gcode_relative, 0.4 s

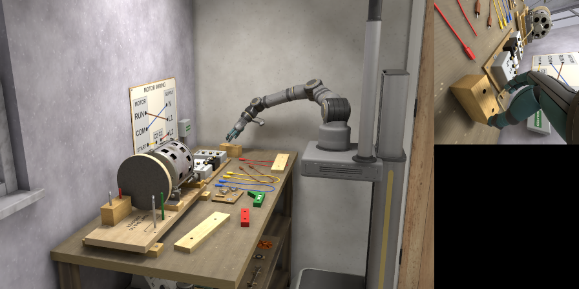R 573 -223 96, 53 -13 -84, 24 97 1, 61, tips 13 2 105, 18 76 105, 3 76 105. Base. Camera -4 1763 612, 31 -92 -26, -95 -31 -2

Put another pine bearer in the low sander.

G91 G1 X1.0 Y-0.5 Z-11.8 A0.0 B0.1 C0.1 S56.5
M100 (thumb) -0.1 3.5 0.0
M100 (index) 0.0 -2.2 0.0
M100 (middle) 0.0 -1.6 0.0
